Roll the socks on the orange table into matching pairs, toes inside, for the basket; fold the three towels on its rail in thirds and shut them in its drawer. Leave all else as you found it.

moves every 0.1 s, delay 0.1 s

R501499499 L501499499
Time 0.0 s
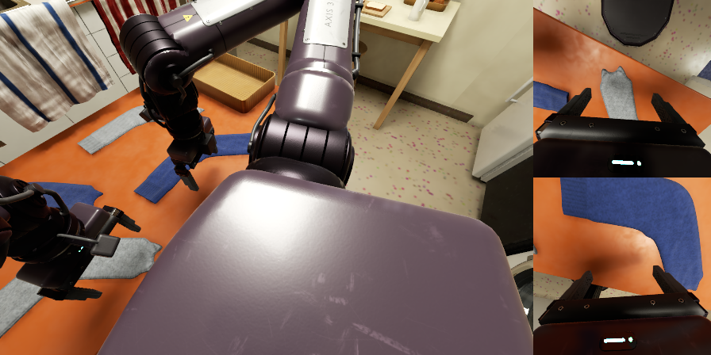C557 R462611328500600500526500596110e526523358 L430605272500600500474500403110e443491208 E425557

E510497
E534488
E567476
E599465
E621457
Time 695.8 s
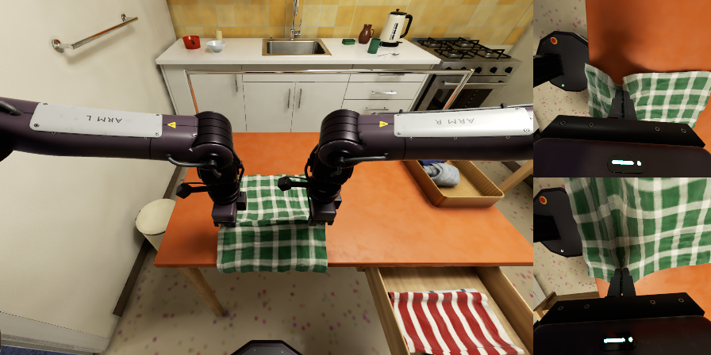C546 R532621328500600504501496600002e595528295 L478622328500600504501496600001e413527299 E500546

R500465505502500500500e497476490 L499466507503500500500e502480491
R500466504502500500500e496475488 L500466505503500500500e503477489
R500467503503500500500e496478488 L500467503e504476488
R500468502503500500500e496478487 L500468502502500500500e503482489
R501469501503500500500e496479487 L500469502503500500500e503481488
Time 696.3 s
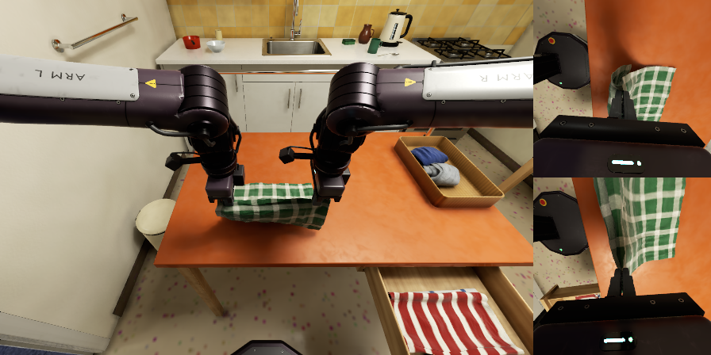C546 R532603331500600508501492600002e594514288 L478603331500600508501492600001e415514292 E500546

R500470501503500499500e497484489 L499470501503500500500e504479485
R500470501503500499500e495483487 L499470501503500501500e504482486
R500470501503500500500e494480484 L500470501503499501500e504484487
R500469501503500500500e496483486 L500469501504499500500e505481484
R500470501503500500500e497488489 L500469501504500500500e504482484
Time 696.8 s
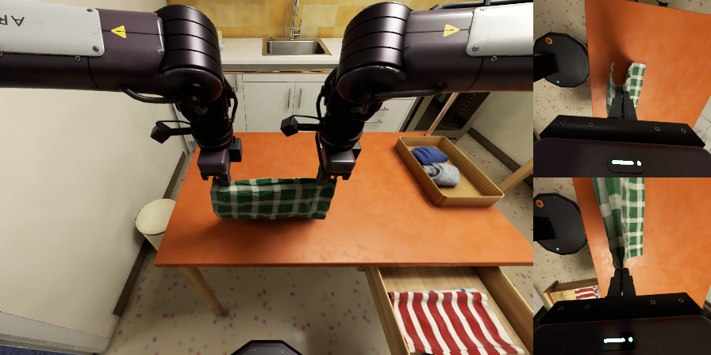C546 R532586333500599514501486599002e592503280 L478586333500599514500486599001e416503284 E500546

R500470501503500500500e496489490 L499470500503500500500e504487487
R500470501503500500500e493485485 L499470501503500500500
R500470500503500499500e492484483 L500470501503500500500e506487486
R500469499504500499500e493487486 L500470500503500500500e509484482
R500471499503500500500e495491490 L500471499503500501500e508486485
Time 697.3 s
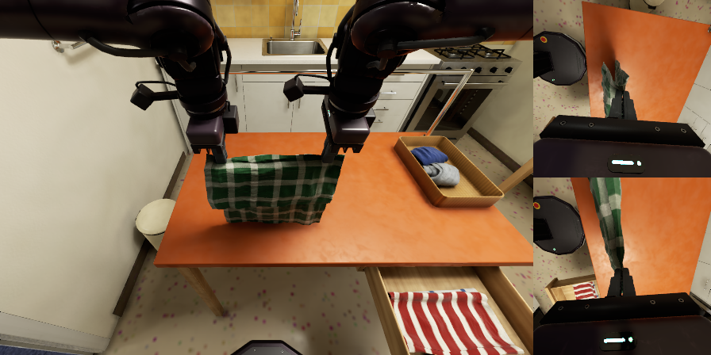C546 R532569334500598519501481598002e590495271 L478569334500598520500480598001e417495275 E500546

R501482500502500500500 L500482499e505493493
hold
L499501501500500500500
L499500500
hold
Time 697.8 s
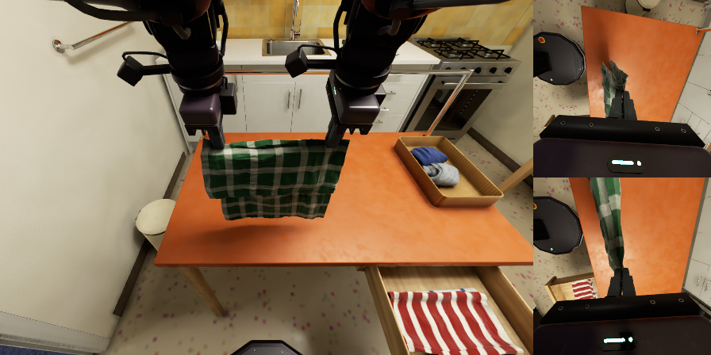C546 R532561334500597522501478597002e589493268 L478562334500598522501478598001e419491271 E500546

R500499497
hold
hold
B499498500
B497492500
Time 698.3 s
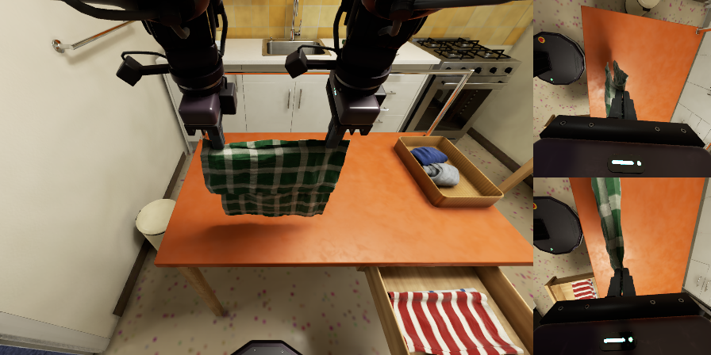C546 R532561334500597522501478597002e589493268 L478562334500597522501478597001e419491271 E500546

B494484500
R503499497 B491477499
B488470499
B486463499
B484457500
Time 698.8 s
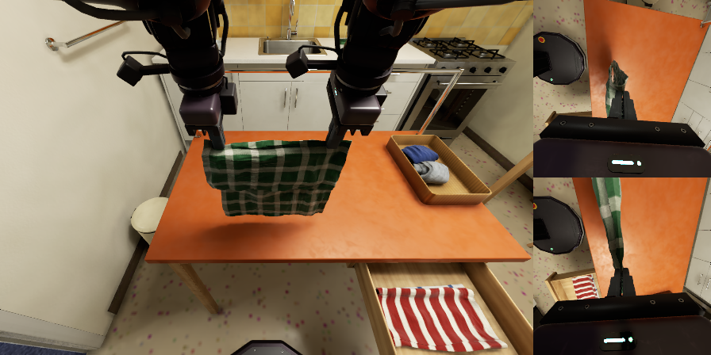C546 R533561334500597522501478597002e590493268 L478562334500598522501478598001e420491270 E500546

B482452499
B480448499
B478444499
B477441499
B476438499
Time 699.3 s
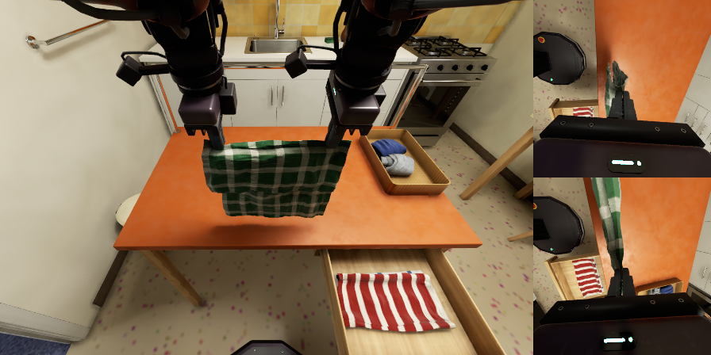C546 R532562334500597522501478597002e590493268 L478562334500598522501478598001e419491270 E500546

B476437499
B476436499
B476436499
B476437499
B476439499
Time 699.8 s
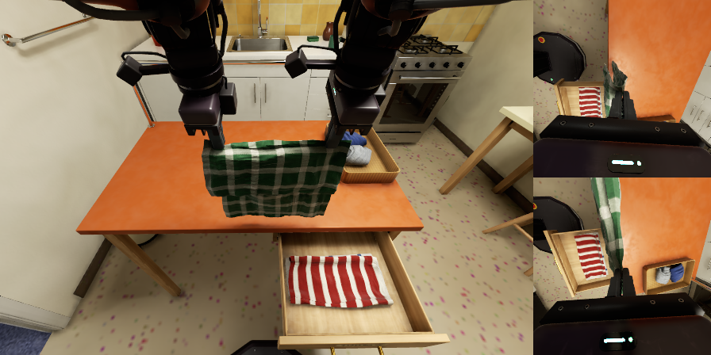C546 R532562334500597522501478597002e589493268 L478562334500598522501478598001e419491271 E500546

B477442499
B479445499
B481449499
B482454499
B484459499
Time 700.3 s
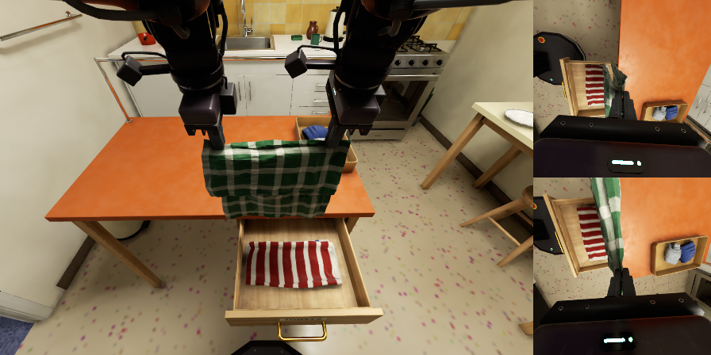C546 R532561334500597523501477597002e589493269 L478562334500597522501478597001e418491271 E500546

B487465499
B490472500
B492479500
B495487500
B497494500
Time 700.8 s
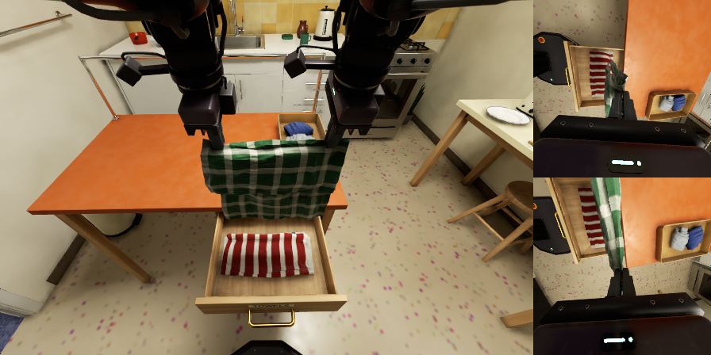C546 R532562334500597522501478597002e588493269 L478562334500597522501478597001e418491271 E500546

hold
hold
hold
hold
hold
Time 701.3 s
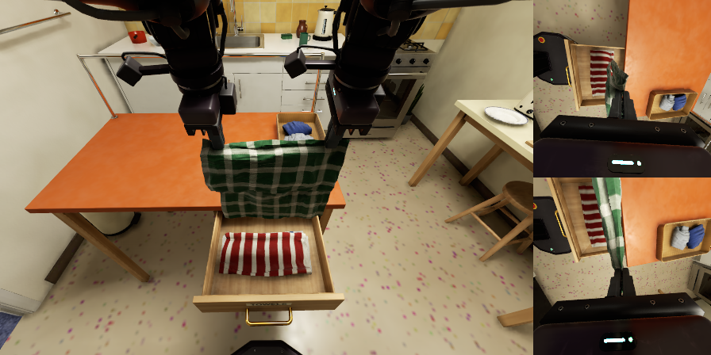C546 R532562334500597522501478597002e590493268 L478562334500598522501478598001e420491271 E500546

hold
hold
hold
hold
hold
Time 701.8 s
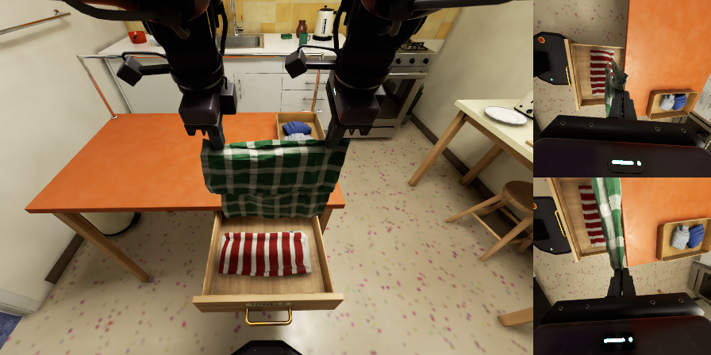C546 R532562334500597522501478597002e589493268 L478562334500598522501478598001e419491271 E500546

hold
hold
hold
hold
hold
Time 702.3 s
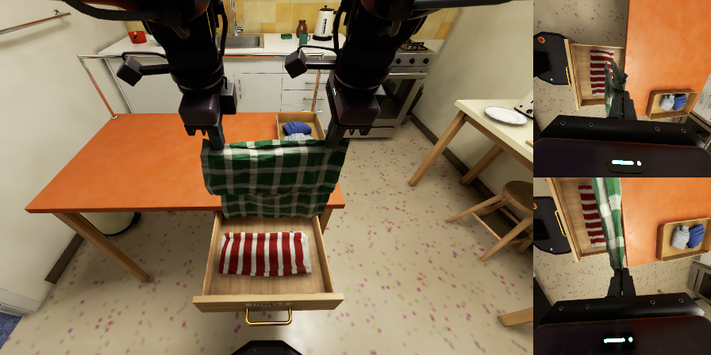C546 R532562334500597522501478597002e589493268 L478562334500598522501478598001e419491271 E500546

hold
hold
R497504490499500500500 L497504490499500500500
R494510482498500500500 L494509481498500500500
R493512479498499500500 L492511478498499500500
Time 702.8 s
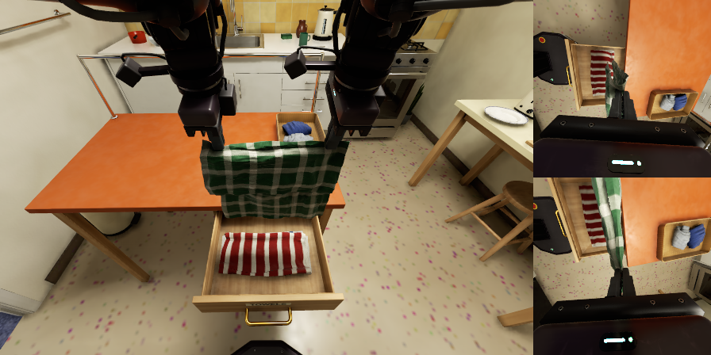C546 R532562333500598522501478598002e589493268 L477563333500598521501479598001e418492270 E500546

R493512480497499500500 L493512479498499500500
R494513481497500500500 L494513480497499500500
R495514482497500500500 L495514482497500500500
R495514483497499500500 L495514482497500500500
R496514483497499500500 L496514482497499500500e492504499
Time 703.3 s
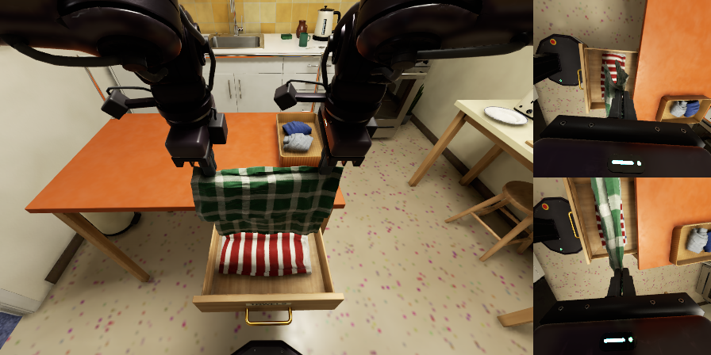C546 R528570323500599517500483599002e592495270 L474570322500599517500483599001e411495270 E500546

R497515483 L497515483497499500500
R498516484498500500500e502503503 L498515483497500500500
R499516484496500500500 L499516483497500500500
R500516484496500500500 L499517484497500500500
R499518484496500500500 L499518484496500500500
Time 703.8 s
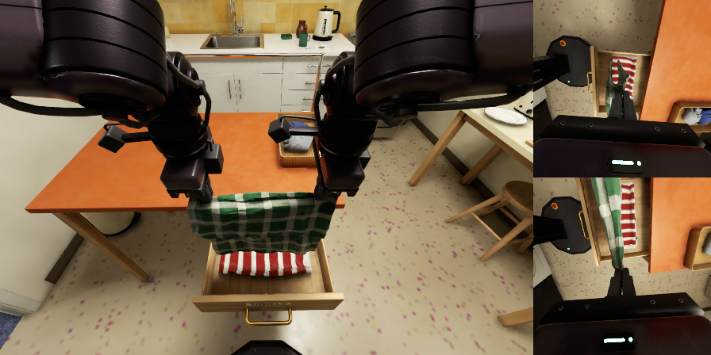C546 R527579314500599511499489599002e593497272 L473579313500599511499489599001e407498270 E500546

R500519485496500500500 L499518485496500500500
R500518488496500500500 L500519488496500500500
R500518491497500500500 L500518492496500500500
R500518498497500500500 L499518498497500500500e503504509
R500517504497500500500 L499517503498500500500
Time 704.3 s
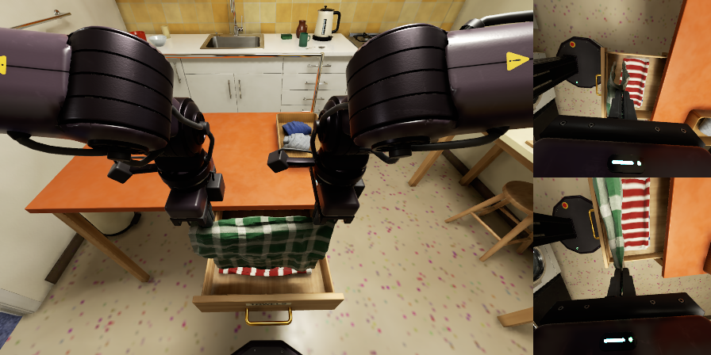C546 R526589307500600504499496600002e594501276 L472589307500600504499496600001e405502274 E500546

R500517508e492504511 L500517508498500500500
R500517512498500500500 L500517512498500500500
R500516515 L500517515
R500517516 L500516517
R500517518 L500517519
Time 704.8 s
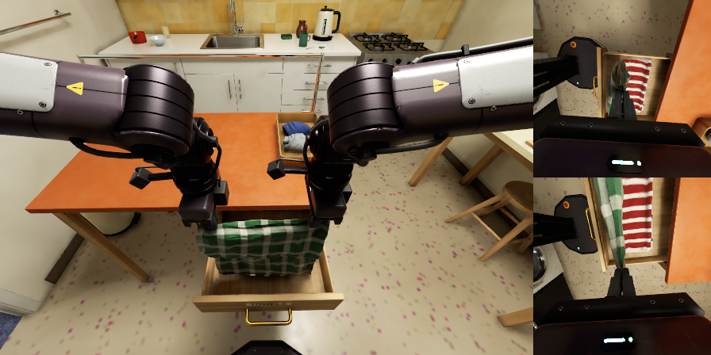C546 R526599313500600500499500600002e591505282 L472599312500600500499500600001e408505281 E500546

R500517521 L500517521
R500517523 L499517522
R500516523 L499516523e512507513
R500516522 L500516522e513506512
R500515521 L500515520
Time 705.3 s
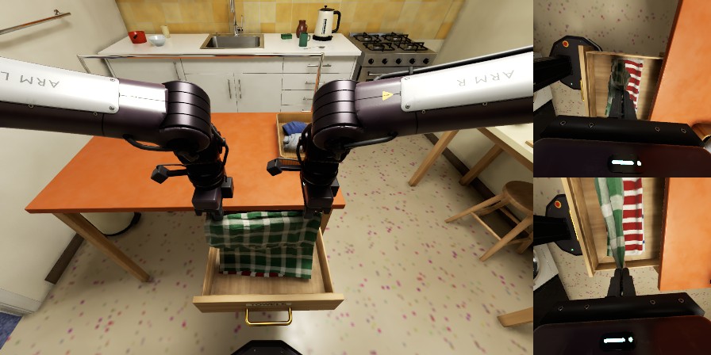C546 R526609325500600500499500600002e586510290 L472609325500600500499500600001e413509288 E500546

R500515519e487507511 L500514519
R500514518 L499514518e507515514
R500513517 L500513517e504518514
R500513516e492514512 L500513517e506516513
R500512516e495518513 L500513516
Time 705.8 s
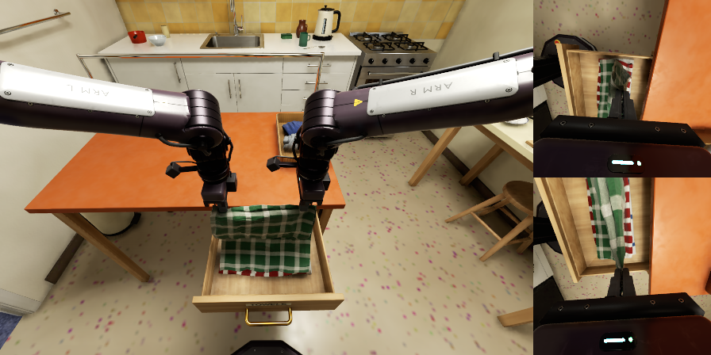C546 R526617336500600500499500600002e580514295 L472617336500600500499500600001e417515294 E500546

R500512516e493517512 L500512515e507515511
R500512515 L500512515e505519511
R500511514 L499512514
R500511513e492514509 L499510514
R500509512e495517509 L500509512
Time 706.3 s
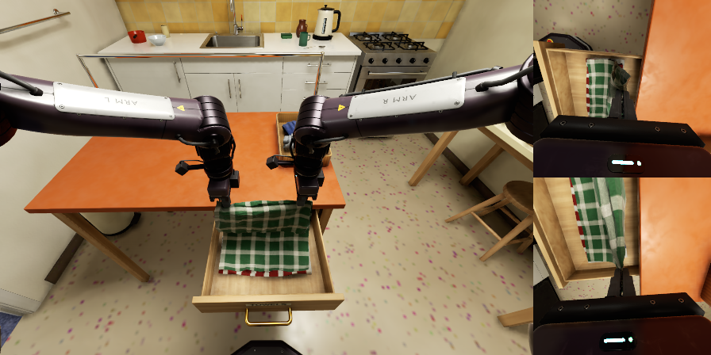C546 R526624345500600500499500600002e577521300 L472625345500600500499500600001e420523299 E500546

R501506507e496512506 L500505507
Re497505503
L500499499
L500499498
hold
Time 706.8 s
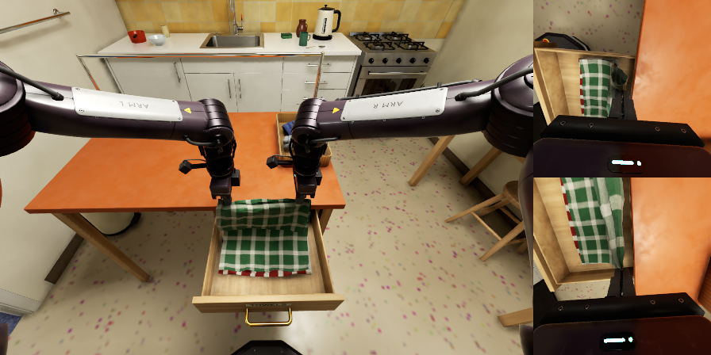C546 R526627349500600500499500600002e576525302 L472627348500600500499500600001e422525301 E500546

hold
R500499499
hold
hold
hold
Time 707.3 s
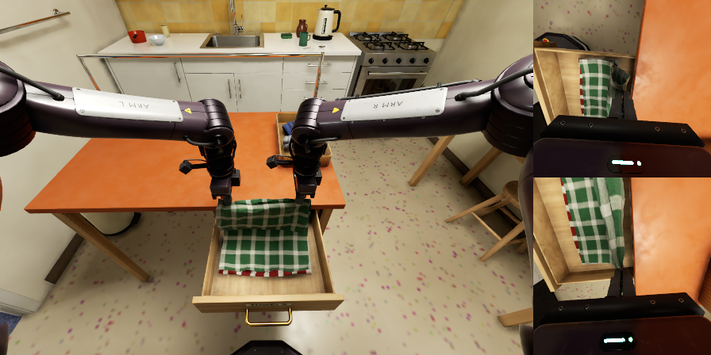C546 R526627349500600500499500600002e576525302 L472627348500600500499500600001e423525301 E500546

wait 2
R500504499 L500504499
R501508498 L500508498
R501510498500499499500 L500510498
R501511498 L500511498
R500512496500500500500 L500512495e500513505
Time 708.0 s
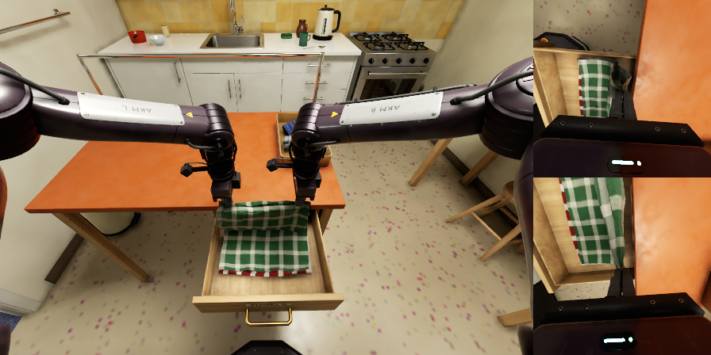C546 R526630349500600500499500600002e576527303 L472630348500600500499500600001e423526302 E500546

R500513492 L500513492e495517504
R501514487 L500514487
R501515484 L500515483
R500515481 L500515481
R501516479 L500516480
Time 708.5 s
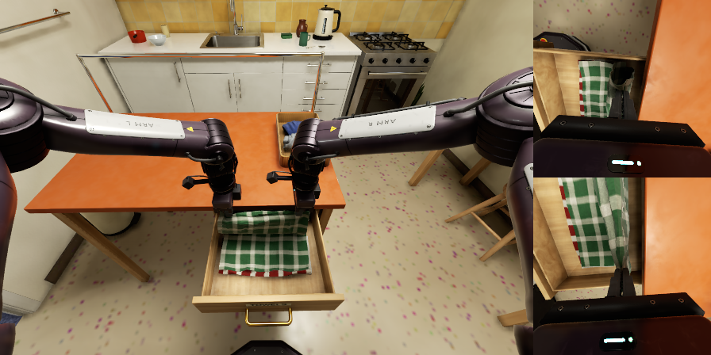C546 R526638344500600500499500600002e578531304 L472638343500600500499500600001e420532303 E500546

R501516480 L500516480
R500516480 L500516480
R500516481 L500517481
R501517482 L500517482
R501517481e499508502 L500517481
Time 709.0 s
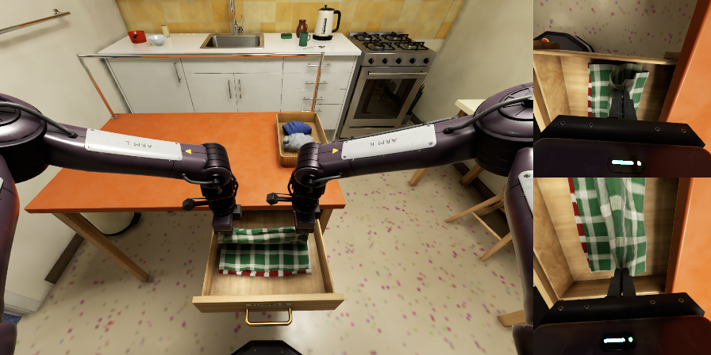C546 R526647334500600500499500600002e580536304 L472648333500600500499500600001e417537303 E500546

R501517481 L500517481
R501517481 L500517482
R500516483e503516502 L500516483
R501514485e506520501 L500514483
R501513485e508521500 L500512485e497516500
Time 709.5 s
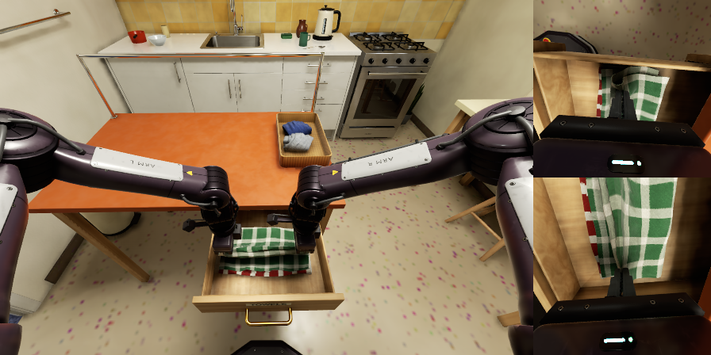C546 R527657324500600500499500600002e582541305 L472657324500600500499500600001e416543304 E500546

R501511487501500500500e508520499 L500511487e494515499
R500509489e505514499 L500509489501500500500e498510500
R500508490501500500500 L500508490e499511500
R500507490502500500500 L500507490501500500500e498512500
R501506491 L500506492502500500500e496511499
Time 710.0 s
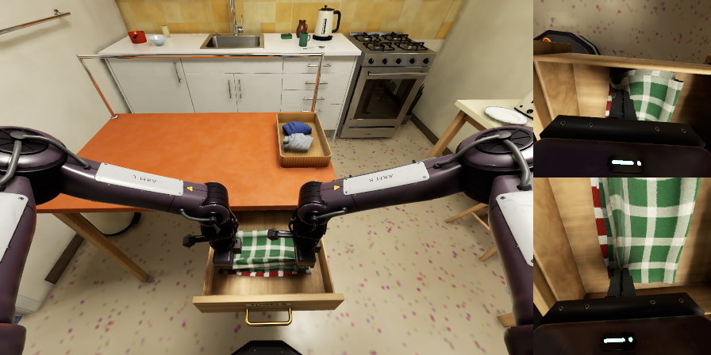C546 R527664318500600501499499600002e585550305 L472664317500600501499499600001e414550304 E500546

R501504493501500500500 L500504493502500500500e496509499
R500502496501500500500 L499502495e498505499
R500500498 Le500503499
hold
L500500499
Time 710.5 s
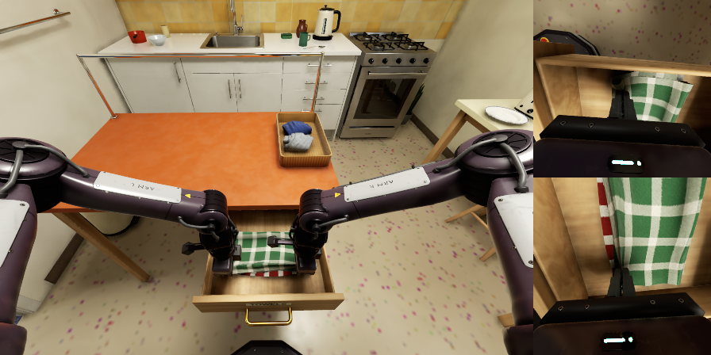C546 R527665315500600503499497600002e585551305 L472665315500600503499497600001e412553303 E500546

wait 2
R500500499500500500510 L500499499500500500510
R500499499
L500498499
R500498499500500499516 L500498499500500501517
R500498499 L500498499
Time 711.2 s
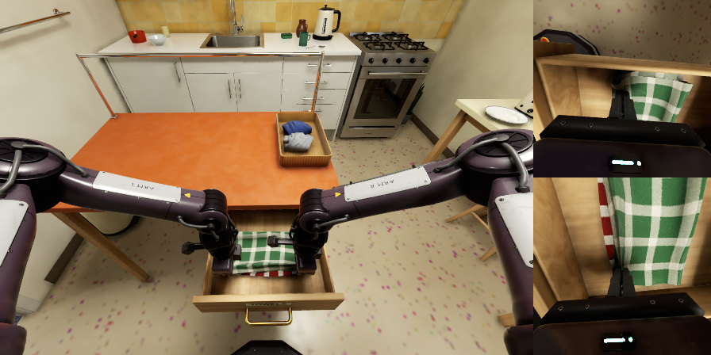C546 R527665315500600503499497600002e586551305 L472665314500600503499497600009e412553303 E500546

R500497498500500500519 L500497499501500500505
R500496497 L500496497500500500500
R500494496500500500522 L500494495499500500503
R500492495499500500500 L501492495499500500500
R500490495499500500503 L500489496499500500503
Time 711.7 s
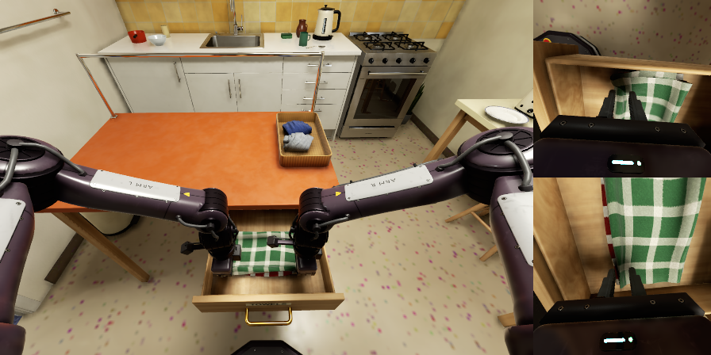C546 R527663314500600503499497600024e586550304 L472663313500600503499497600024e412552303 E500546

R500483498499500500500 L500483498499500500500
R500476501499500500503 L500476500499500500503
R500470501499500500500e503481497 L500470501
R500468502499500500500 L501468502499500500500
R500470503 L500470504
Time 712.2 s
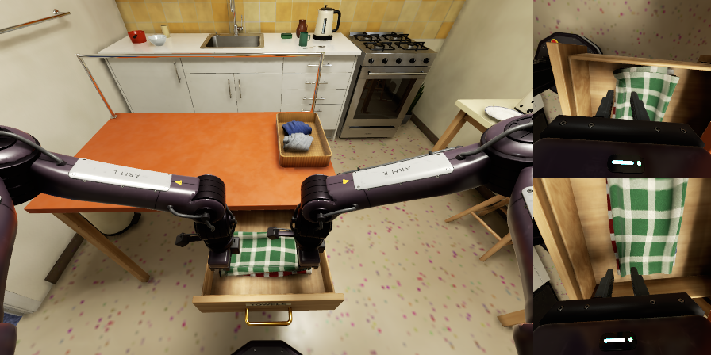C546 R527652314500600501499499600030e588544303 L472651313500600501499499600030e410547301 E500546

R500473504 L500474504499500500503
R500475505 L500476505
R500477506499500500504 L500477506e500485497
R500479506 L500478506
R500481506 L500480505
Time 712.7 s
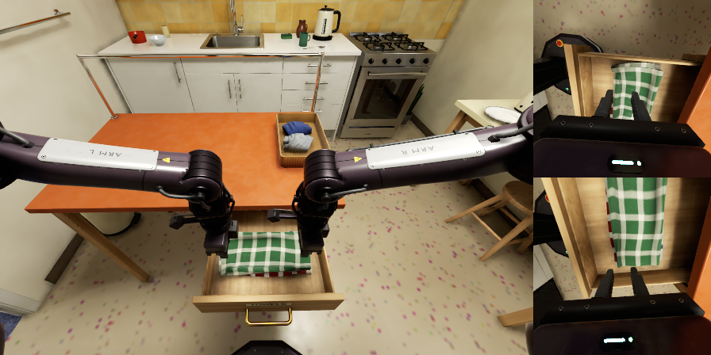C546 R527637317500600500499500600030e590536300 L472637317500600500499500600033e408538299 E500546

R500488503 L500488503
hold
hold
hold
hold
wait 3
